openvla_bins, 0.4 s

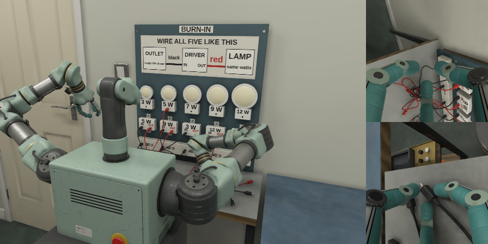R 143 297 1006, 33 85 -40, -36 51 78, 23, tips 0 -19 146, 17 9 146, -17 10 146. L -419 -44 1220, 17 66 73, -8 -73 68, 24, tips 0 20 146, 17 -10 147, -17 -10 147. Base. Camera 583, 2 -96 -28

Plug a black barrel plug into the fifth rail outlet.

128 130 128 128 128 128 20 128 133 128 123 126 128 133 126 128 128 128 128 128 128 128 43 128 128 128 128 128 128 128 128 128 128 128 128
